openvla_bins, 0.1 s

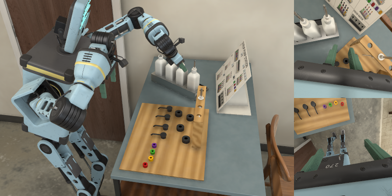R -158 -46 1304, 3 80 60, -23 59 -78, 110. L 194 -163 1704, 52 54 66, 39 54 -75, 30. Base. Camera 1172, -4 -80 -60

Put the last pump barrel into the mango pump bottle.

128 128 128 128 128 128 255 134 139 113 128 135 134 70 128 128 128
